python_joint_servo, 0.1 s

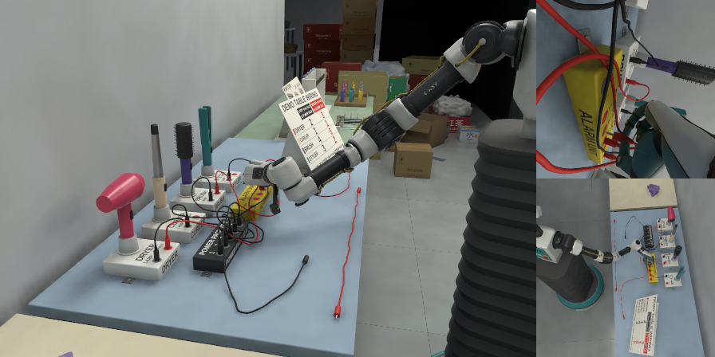R joints 7 43 47 -25 -80 42, 180 -752 873, -83 -33 -46, 35 -94 3, 1, tips 17 35 107, 20 56 109, 6 45 62, -10 43 56, -22 42 51. Torso joints 415. Base. Camera 1298 6 1379, -79 -51 -34, -55 84 0
arm.servo_j([0.119, 0.742, 0.812, -0.434, -1.394, 0.732])
arm.gripper.move(0.001)
arm.move_thumb(0.017, 0.035, 0.107)
arm.move_index(0.020, 0.056, 0.109)
arm.move_middle(0.006, 0.045, 0.062)
arm.move_ring(-0.010, 0.043, 0.056)
arm.move_little(-0.022, 0.042, 0.051)
torso.move(0.415)
base.move(0.000, 0.000, 0.000)

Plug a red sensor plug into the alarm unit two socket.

arm.servo_j([0.123, 0.740, 0.806, -0.437, -1.390, 0.733])
arm.gripper.move(0.000)
arm.move_thumb(0.018, 0.043, 0.102)
arm.move_index(0.021, 0.047, 0.104)
arm.move_middle(0.007, 0.044, 0.063)
arm.move_ring(-0.011, 0.043, 0.055)
